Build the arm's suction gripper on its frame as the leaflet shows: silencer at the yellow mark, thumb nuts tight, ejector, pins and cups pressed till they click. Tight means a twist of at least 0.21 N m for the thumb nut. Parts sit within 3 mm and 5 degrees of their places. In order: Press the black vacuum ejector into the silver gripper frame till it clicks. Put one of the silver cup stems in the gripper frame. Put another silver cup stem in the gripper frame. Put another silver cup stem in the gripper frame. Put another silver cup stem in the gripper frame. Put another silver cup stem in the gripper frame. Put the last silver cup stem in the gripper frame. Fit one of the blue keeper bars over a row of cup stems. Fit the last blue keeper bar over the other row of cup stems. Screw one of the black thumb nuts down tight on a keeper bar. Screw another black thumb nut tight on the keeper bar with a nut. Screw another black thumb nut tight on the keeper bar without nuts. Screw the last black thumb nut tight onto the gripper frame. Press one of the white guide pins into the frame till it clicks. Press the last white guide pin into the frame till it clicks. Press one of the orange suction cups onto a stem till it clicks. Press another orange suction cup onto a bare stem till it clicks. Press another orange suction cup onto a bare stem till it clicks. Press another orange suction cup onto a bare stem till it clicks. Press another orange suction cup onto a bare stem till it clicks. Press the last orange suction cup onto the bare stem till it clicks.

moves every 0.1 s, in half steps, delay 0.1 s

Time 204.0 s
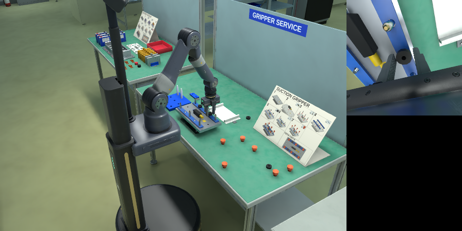C533 R545764661500600500587500550036e513630639

R501498498500388500500
R501500498500388500500
R499500497500388500500
R499500497500390500500
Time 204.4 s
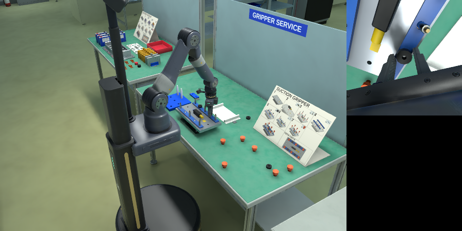C533 R545764661500600500530500596036e513630639

R499498497500388500500
R500498500500388500500
R500498500500388500500
R499500497500390500500
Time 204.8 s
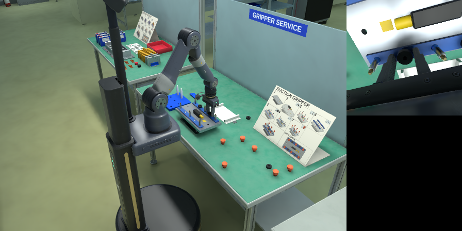C533 R545764661500600500448500585036e513630639

R499500497500390500500
R499500497500386500500
R498498499500388500500
R498498499501388498500
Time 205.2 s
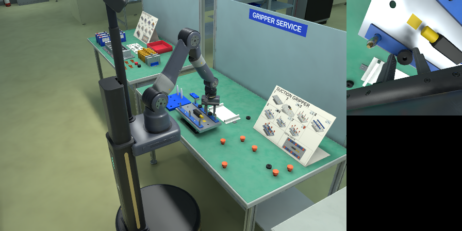C533 R545764661500600500402500517036e513630639

R501498498501388498500
R501500498500388500500
R501500498500388500500
R499500497500394500500
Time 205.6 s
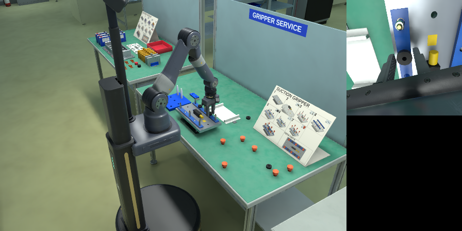C533 R545764661500600500422500438036e513630639

R499498497500434500500
hold
hold
hold
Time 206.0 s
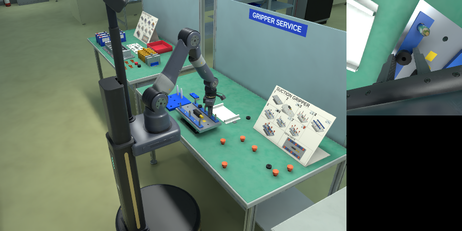C533 R545764661500600500472500404036e513630639

R498500499500500500463
hold
hold
hold
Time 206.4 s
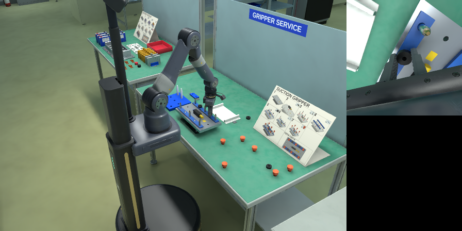C533 R545764661500600500472500404028e513630640

R499498497500526500500
R499498497500570500500
R499498497500602500500
R499498497500610500500
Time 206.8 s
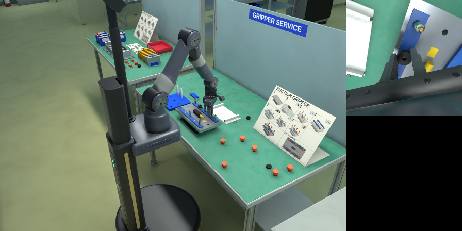C533 R545764661500600500458500409027e513630639

R499500497500610500500
R499500497500614500500
R501498498500614500500
R501498498500610500500
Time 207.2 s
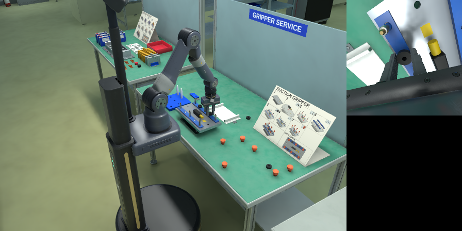C533 R545764661500600500404500471027e513630639

R501498498500610500500
R501498498500612500500
R501498498500614500500
R501498498500610500500
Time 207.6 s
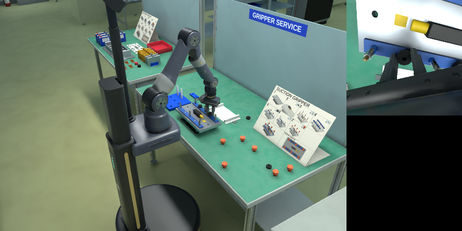C533 R545764661500600500421500562027e513630639

R501498498500612500500
R501498498500612500500
R501498496500612500500
R501498496500612500500
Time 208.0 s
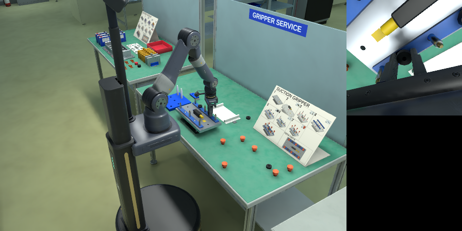C533 R544764661500600500494500600027e513630640

R501498496500610500500
R501500496500610500500
R501498496500612500500
R501498496500612500500
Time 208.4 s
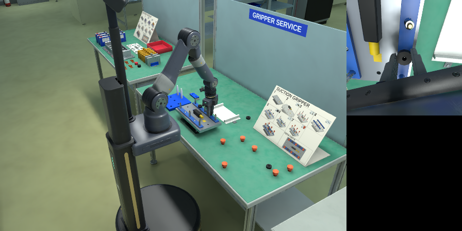C533 R545764661500600500571500570027e513630640

R501498496500610500500
R501498496500614500500
R499498496500614500500
R499498496500612500500
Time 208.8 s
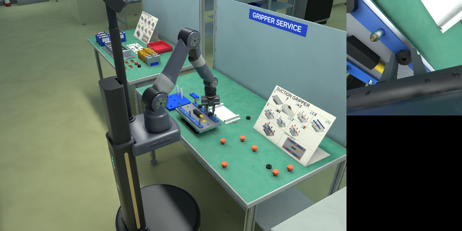C533 R545764661500600500600500492027e513630640

R499498496500586500500
R499498496500542500500
hold
hold
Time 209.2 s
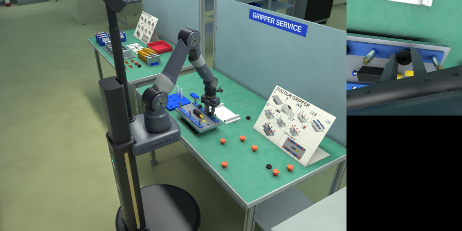C533 R545764661500600500578500437027e513630640

R499498496499500502510
R499498496499500502509
hold
hold
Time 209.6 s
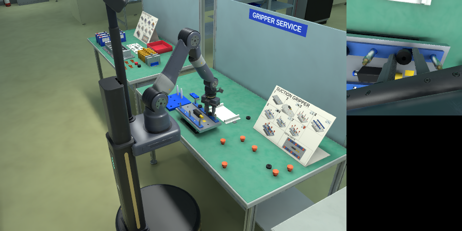C533 R545764661500600500577500437037e513630639

R498500499500492500500
R498500499500452500500
R501500498501410498500
R501498498501392498500
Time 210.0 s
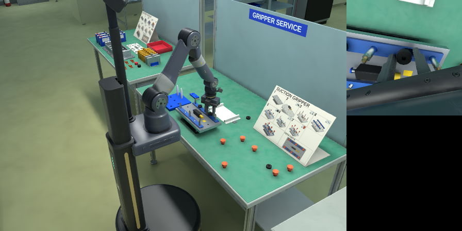C533 R545764661500600500586500449036e513630640

R499498497500390500500
R498498499500390500500
R500500500500388500500
R500500500500388500500
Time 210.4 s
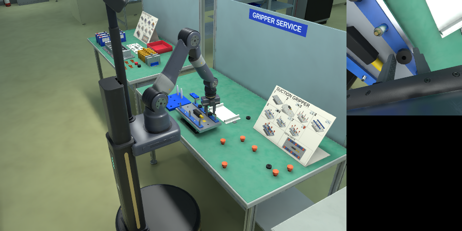C533 R545764661500600500596500529036e513630640

R499498497500388500500
R499498497500388500500
R499500497500388500500
R500500500500388500500
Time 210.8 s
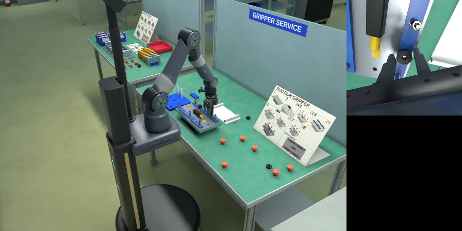C533 R545764661500600500541500591036e513630640

R500498500500390500500
R499498497500390500500
R499498497500390500500
R499500497500388500500
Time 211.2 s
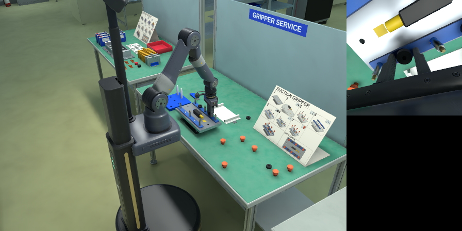C533 R545764661500600500459500591036e513630640

R500500500500388500500
R500500500500388500500
R500498500500386500500
R499498497500390500500
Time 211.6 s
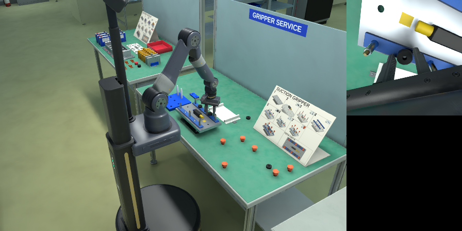C533 R545764661500600500405500530036e513630640

R499498497500390500500
R499500497500388500500
R500500500501388498500
R500498500501390498500
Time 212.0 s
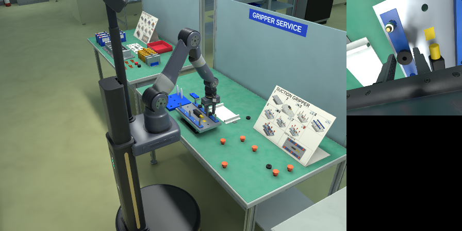C533 R545764661500600500415500448036e513630640

R499498497500390500500
R499498497500390500500
R501500498500396500500
R498500499500436500500
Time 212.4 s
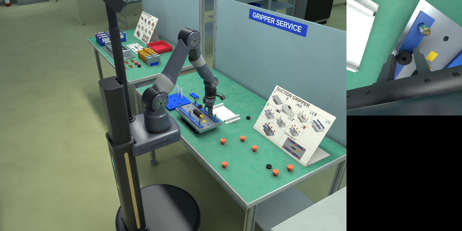C533 R545764661500600500471500404036e513630640

R498498499500478500500
hold
hold
R501500498500500500463
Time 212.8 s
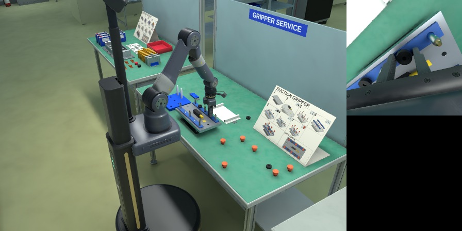C533 R545764661500600500511500401036e513630640

hold
hold
hold
R499500497500508500500
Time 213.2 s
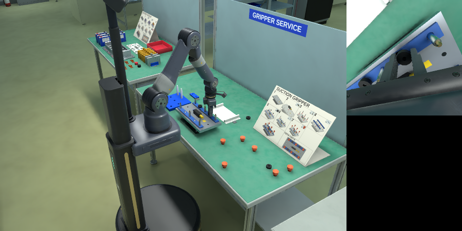C533 R545764661500600500511500401028e513630640

R499500497500548500500
R499500497500590500500
R499500497500608500500
R498500499500612500500
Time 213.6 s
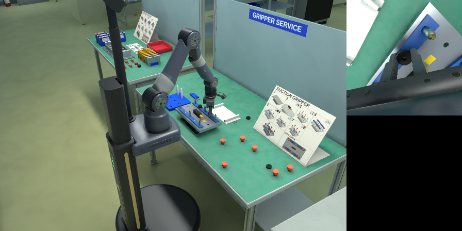C533 R545764661500600500486500401027e513630640

R498500499500610500500
R500500500500612500500
R500500500500612500500
R500500500500612500500
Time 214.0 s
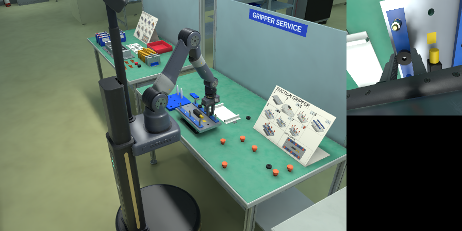C533 R545764661500600500412500453027e513630640

R500500500500610500500
R500500500501610498500
R502500501500610500500
R502500501500610500500
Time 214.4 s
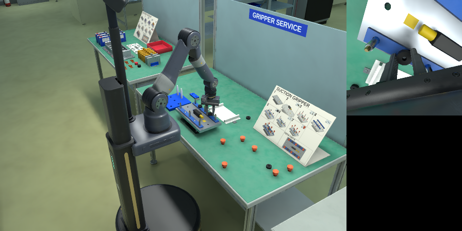C533 R545764661500600500407500536027e513630640

R502500501501612498500
R502500501501610498500
R503500499501612498500
R503500499501610498500
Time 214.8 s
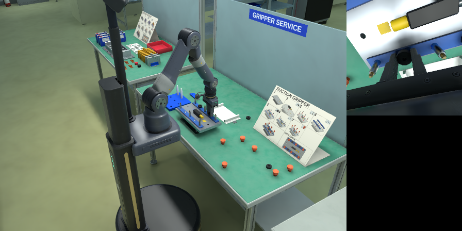C533 R544764661500600500465500594027e513630640

R503500499500612500500
R503500499500612500500
R503500499500612500500
R503500497498612499500
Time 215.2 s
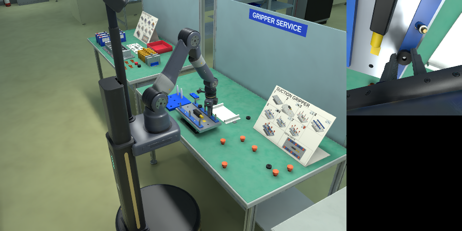C533 R544765661499600500546500589027e513630640

R503500497498610499500
R501500496498612499500
R501498496501612498500
R501498496500610500500
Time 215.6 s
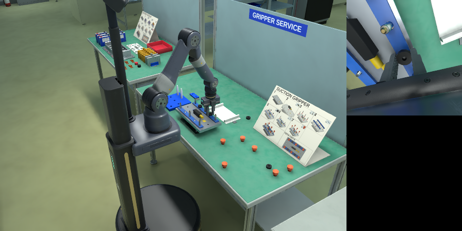C533 R545765661499600500597500524027e513630640

R501500496500610500500
R501500498498606499500
R501498498498566499500
hold
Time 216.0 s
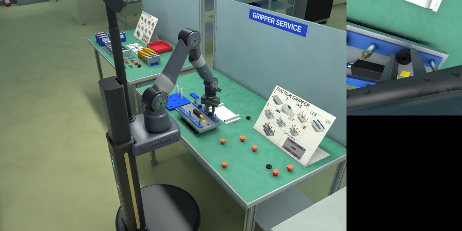C533 R545765661500600500583500445027e513630640

hold
hold
R501498498500500500510
hold
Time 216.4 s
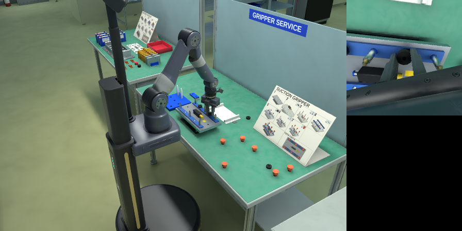C533 R545765661500600500578500437027e513630640

hold
hold
R499500497500474500500
R499500497500430500500
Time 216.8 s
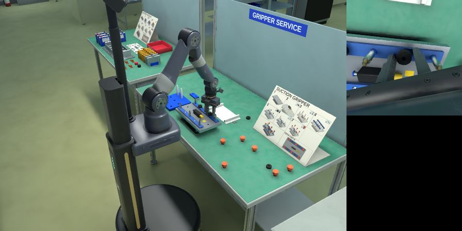C533 R545765661500600500579500439037e513630640

R498500499500400500500
R500500500500392500500
R501498498500388500500
R499498497502386501500
